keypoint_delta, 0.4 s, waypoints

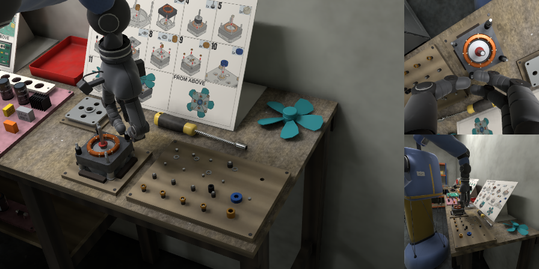R -199 707 926, 0 100 -1, -50 0 86, 1, tips 0 -14 159, 15 12 161, -15 8 159. Camera 766, -5 62 79, 100 7 0

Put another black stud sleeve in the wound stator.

R500508500498500504503500496t500503499i500496498m500500500
